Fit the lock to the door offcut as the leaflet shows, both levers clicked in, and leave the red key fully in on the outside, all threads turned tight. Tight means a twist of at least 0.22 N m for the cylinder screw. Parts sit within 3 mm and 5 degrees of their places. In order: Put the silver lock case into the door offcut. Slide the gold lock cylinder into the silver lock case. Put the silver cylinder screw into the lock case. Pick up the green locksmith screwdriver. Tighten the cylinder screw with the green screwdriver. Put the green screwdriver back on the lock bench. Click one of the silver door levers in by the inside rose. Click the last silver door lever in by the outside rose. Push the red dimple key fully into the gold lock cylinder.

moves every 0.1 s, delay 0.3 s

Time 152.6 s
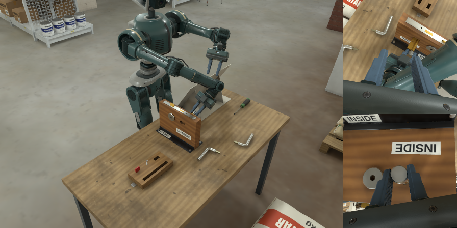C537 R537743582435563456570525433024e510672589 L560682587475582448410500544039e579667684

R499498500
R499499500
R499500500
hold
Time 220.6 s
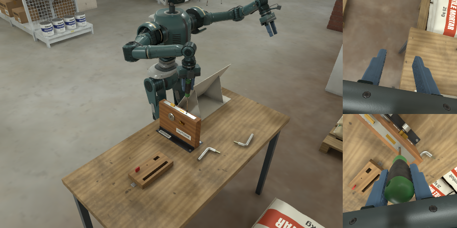C537 R526689563500600500597500524033e456649585 L667665682542582460431500428043e624659766

R501502500
R500506500
R500508500
R500505500
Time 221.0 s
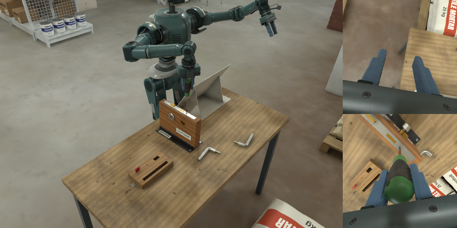C537 R526688563500600500597500523033e456649585 L667665683542582460431500428043e624659766

hold
hold
R500502500500524499500e498497501
R500503500500548499500
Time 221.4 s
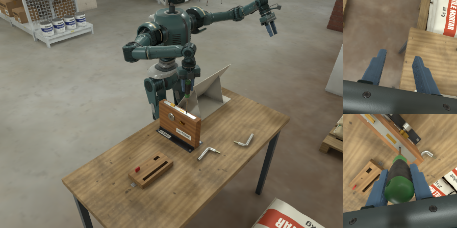C537 R526690563500600499597501523033e456649585 L667665683542582460431500428043e624659766

R500503500500558499500
R500503500501559499500
R500503500501559499500e497498501
R500503501500559499500
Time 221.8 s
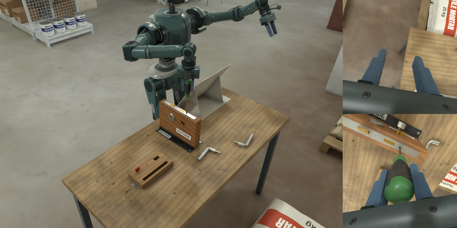C537 R526690563499600499595500468033e456648585 L667665683542582460431500428043e624659766

R500503501500560499500
R500503500500559499500
R500503500501559499500
R500503500500560499500e498497501
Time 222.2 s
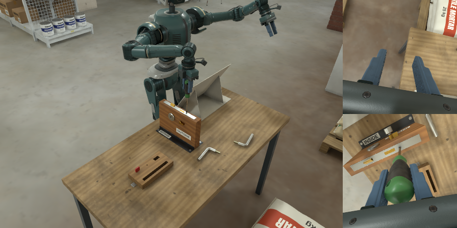C537 R526690563499600499537499407033e456648586 L667665683542582460431500428043e624659766

R500503500500560499500
R500503499500559499500
R500503499500558499500
R500503499500558499500e498497501
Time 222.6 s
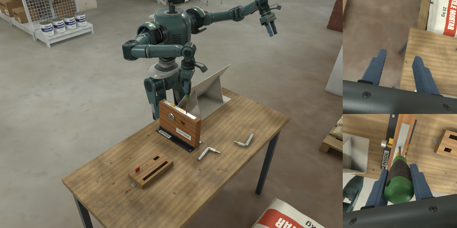C537 R526690563500600500452499412033e455647586 L667665683542582460431500428043e624659766

R500503499500560499500
R500503499500560500500
R500503499500560500500
R500503499500559500500
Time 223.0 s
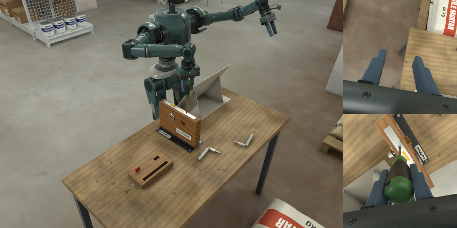C537 R526690563500600500402500479033e455646586 L667665683542582460431500428043e624659766

R499503499500559500500e499496501
R499503499500558500500
R499503499500559500500
R499503500500555500500
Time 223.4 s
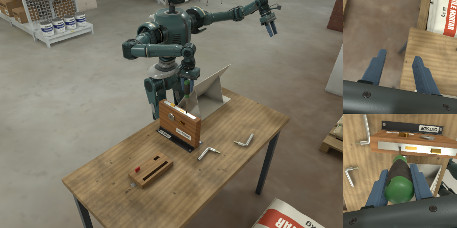C537 R526690563500600500421500562033e455645586 L667665683542582460431500428043e624659766

R499503500500535500500
R499503499500513501500
R499503499500503501500
hold
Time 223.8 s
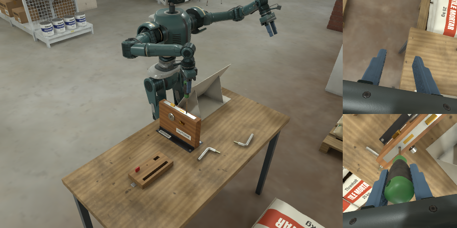C537 R526690563501600500482501598033e455645586 L667665683542582460431500428043e624659766

hold
R499500500500496501500
R499497500500488501500
R499495500500470501500
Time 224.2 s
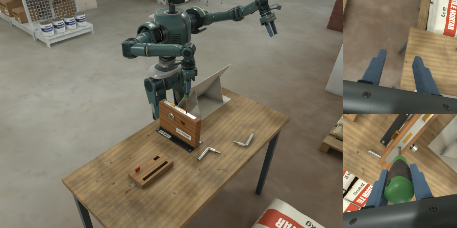C537 R526690563501600500484500599033e455645586 L667665683542582460431500428043e624659766

R499494500500453501500e500497501
R500496500500444500500e499498501
R501498499499442500500
R501500499499443500500
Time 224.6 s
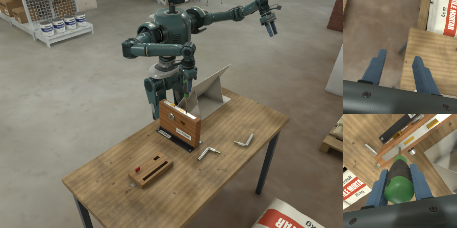C537 R526689563500600500446500584033e455644586 L667665682542582460431500428043e624659766

R500500500500443501500
R500500500500443501500
R501499500500443500500e500500500
R500500500500443500500
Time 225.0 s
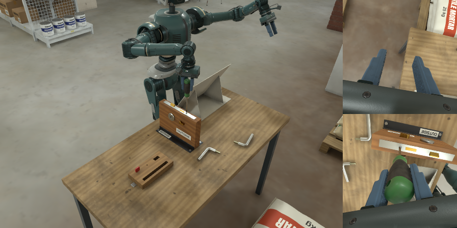C537 R526688563500600500401500514033e455645586 L667665682542582460431500428043e624659766

R500500500500443500500
R500500500500442501500
R501499500500442500500
R500500500500443500500e500499500
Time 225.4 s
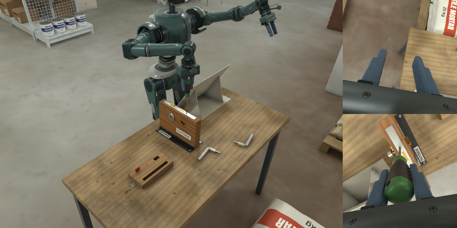C537 R526688563500600500424500434033e455646586 L667665682542582460431500428043e624659766

R500500500500443500500
R500499500499442500500
R500500500499442500500
R500500500500443501500
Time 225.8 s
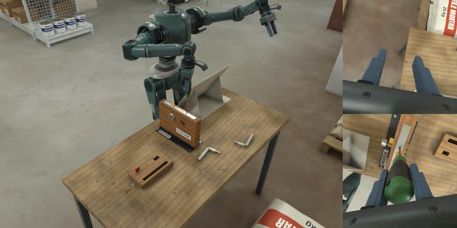C537 R526688563500600500500500400033e456647586 L667665682542582460431500428043e624659766

R500500501500442501500e501500500
R500500500500443501500
R500499500500443500500
R500500500500443500500
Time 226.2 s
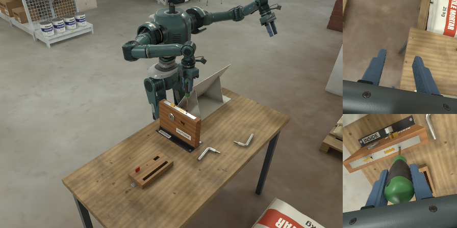C537 R526688563500600500576500436033e456648586 L667665682542582460431500428043e624659766

R500501500500447501500
R500500500500467501500
R500502500500487500500
R500505500e497498501
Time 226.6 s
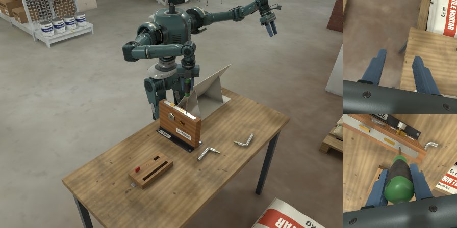C537 R526688563500600500599500512033e456649585 L667665682542582460431500428043e624659766

R500508500
R500505500
hold
hold
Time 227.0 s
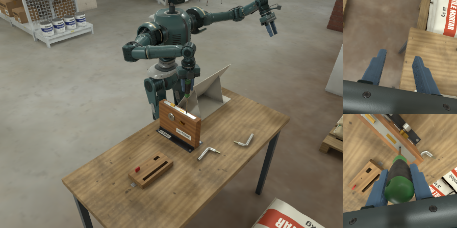C537 R526690563500600500597500524033e456649585 L667665682542582460431500428043e624659766

hold
R500503500500524500500
R500503500500549499500
R500503500500558499500
R500503500501559499500
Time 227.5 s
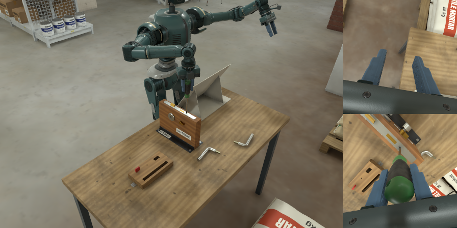C537 R526690563500600500598500520033e456649585 L667665683542582460431500428043e624659766

R500503500501560499500e498497501
R500503501500560499500
R500503501500559499500
R500503500501559499500
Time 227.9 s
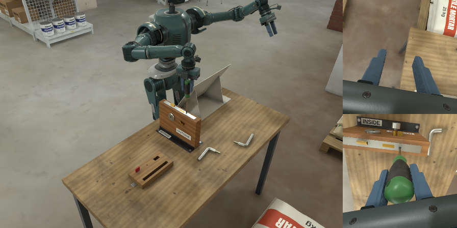C537 R526690563500600500580500440033e455648586 L667665683542582460431500428043e624659766

R500503500501559499500
R500503500500559499500e498496501
R500503500500560499500
R500503500500560499500
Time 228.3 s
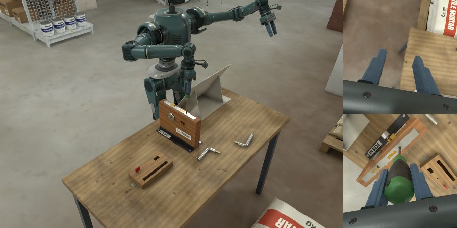C537 R526690563500600500505500400033e455648586 L667665683542582460431500428043e624659766

R500503499501559500500
R500503499501559500500
R499503500500560500500
R499503500500559500500e498497501
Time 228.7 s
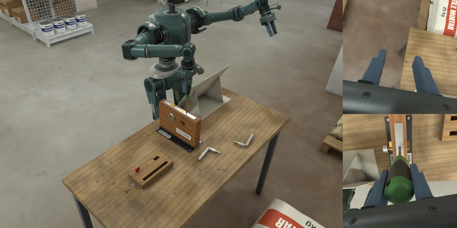C537 R526690563500600499427500431033e455647586 L667665683542582460431500428043e624659766

R499503499500560500500
R499503499500559500500
R499503500500559500500
R499503500500560500500e499497501
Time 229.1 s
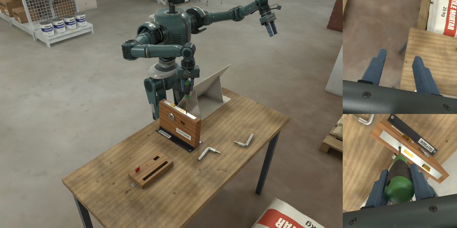C537 R526690563501600500401501512033e455646586 L667665683542582460431500428043e624659766

R499503499501560500500
R499503499501555501500
R499503500500535501500
R499503500500514501500
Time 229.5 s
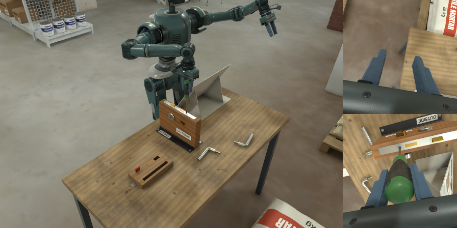C537 R526690563501600499445501584033e454645586 L667665683542582460431500428043e624659766

hold
hold
R499500500500496501500
R499497500500488501500
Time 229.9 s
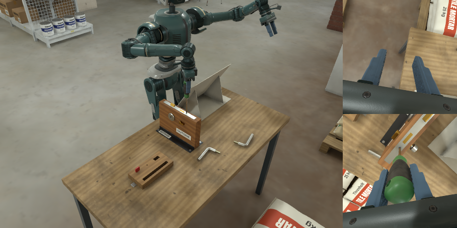C537 R526690563501600499484501599033e455645586 L667665683542582460431500428043e624659766

R499495500500470501500
R499494500500453501500e502497500
R500496500500445501500e501499500
R501498500499443500500e500500500
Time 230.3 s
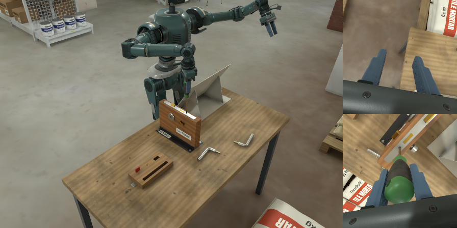C537 R526690563501600500471500596033e455645586 L667665682542582460431500428043e624659766

R501500500499442500500
R500500500500442500500
R500500500500443501500
R500500500500443501500
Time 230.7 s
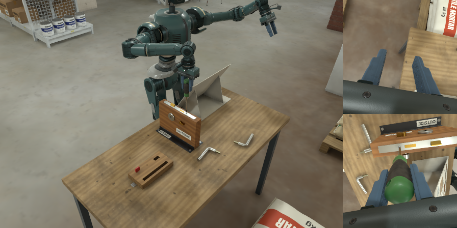C537 R526688563500600500410500544033e455645586 L667665682542582460431500428043e624659766

R501500500500442500500e500500500
R500500500500443500500
R500499500499443500500
R500500500500443500500
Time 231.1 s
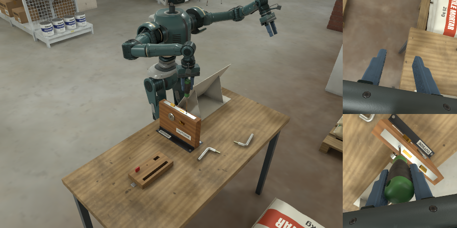C537 R526689563500600500408500461033e455646586 L667665682542582460431500428043e624659766

R500500500500443501500
R500500500500442501500e501500500
R500500500500442500500
R500499500500443500500
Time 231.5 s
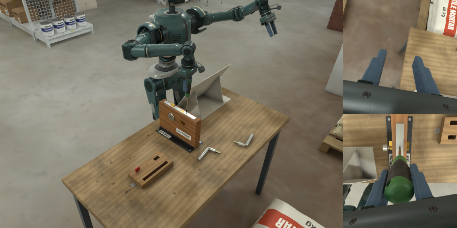C537 R526689563500600500469500405033e455648586 L667665682542582460431500428043e624659766

R500500500500443500500
R501500500500443500500e500500500
R500500500500442501500
R500499500500442501500
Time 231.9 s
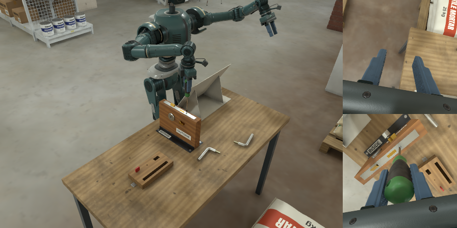C537 R526688563500600500551500414033e455648586 L667665682542582460431500428043e624659766

R500500500500442500500
R500500500500446500500
R500501500499466500500
R500502500
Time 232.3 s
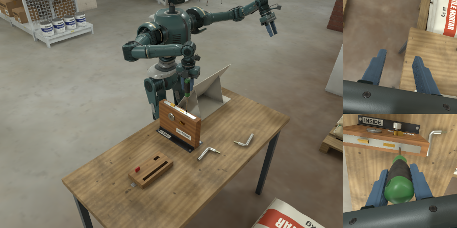C537 R526689563500600500599500483033e456649585 L667665682542582460431500428043e624659766

R500505500500498500500
R500507500
R500506500
R500503500e498497501
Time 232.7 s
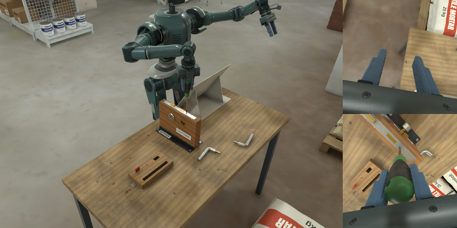C537 R526689563500600499597500524033e456650585 L667665682542582460431500428043e624659766

hold
hold
R500503500501524500500
R500503500501549500500
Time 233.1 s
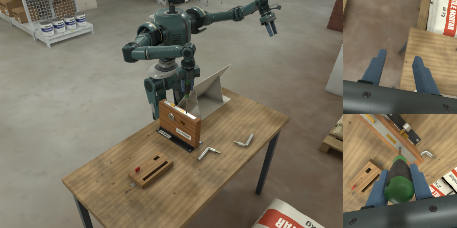C537 R526690563500600499597500524033e455649585 L667665683542582460431500428043e624659766

R500503500500558500500
R500503501500559500500
R500504501500559499500e497498501
R499504500501559499500e497497501
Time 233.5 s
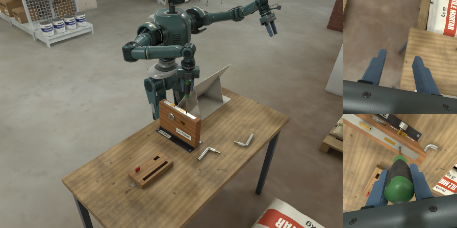C537 R526690563500600500598500479033e456649585 L667665683542582460431500428043e624659766

R499504500501559499500e497498501
R500504500501559500500
R500504501501560500500
R500504500501560500500
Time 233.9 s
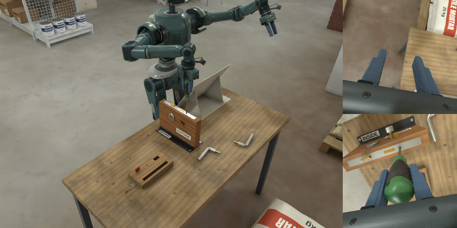C537 R526690563500600499547499412033e455648586 L667665683542582460431500428043e624659766

R499504500501560499500
R499504500501559499500e498497501
R500504500500559500500
R500504500501559500500
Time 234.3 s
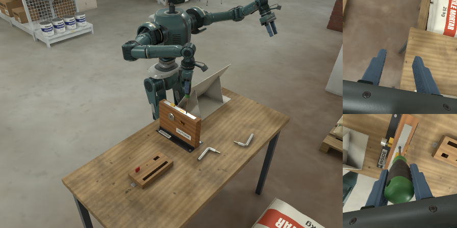C537 R526690563500600500463500407033e455648586 L667665683542582460431500428043e624659766

R500504500501559500500
R499504500501560500500
R499504500500559500500e498497501
R499504500501560500500
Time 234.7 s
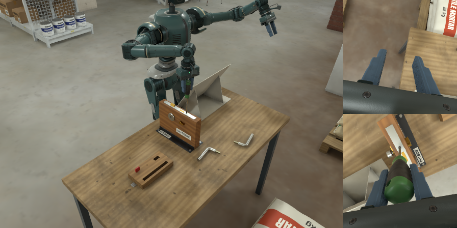C537 R526690563500600500405500469033e455647586 L667665683542582460431500428043e624659766

R499504499501559500500
R499504499501559500500
R499504500501559500500
R499504500501556501500e499497501
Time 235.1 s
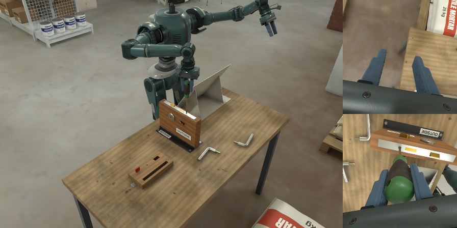C537 R526690563501600499415501553033e454646586 L667665683542582460431500428043e624659766

R499504500501535501500
R499504500501513501500
hold
hold
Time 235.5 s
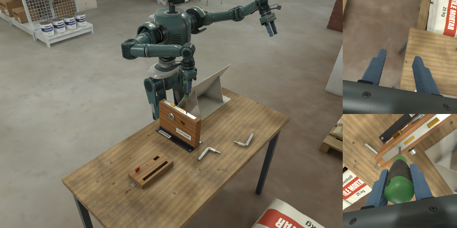C537 R526690563501600499479501598033e454645586 L667665683542582460431500428043e624659766

R499501500500496501500
R499498500500489501500
R499496500500471501500
R499495500500453501500
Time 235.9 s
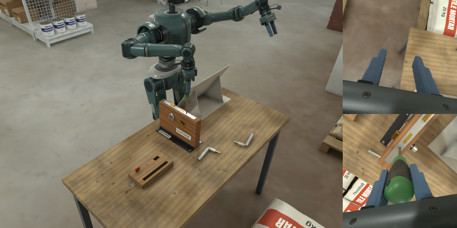C537 R526690563501600499483501599033e454645586 L667665683542582460431500428043e624659766

R500496500500444501500
R501498500500442501500e501499500
R501500500500443500500
R500500500500443500500
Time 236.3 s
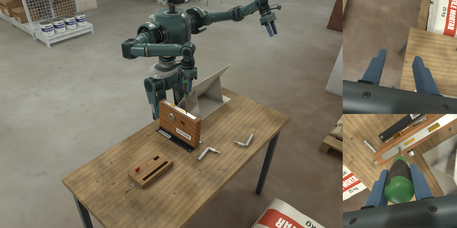C537 R526689563500600500436500577033e455646586 L667665683542582460431500428043e624659766

R500500500499443500500
R500500500499442500500
R500500500500443500500e500500500
R500500500500443501500
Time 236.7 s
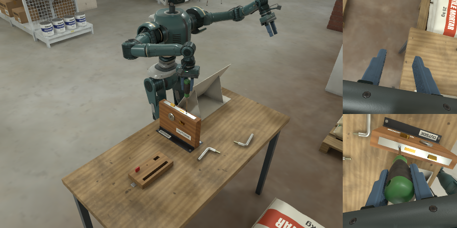C537 R526689563500600500400500502033e455647586 L667665682542582460431500428043e624659766

R501499500500443500500
R501500500500443500500
R500500499500442500500
R499500500499442501500e500499500
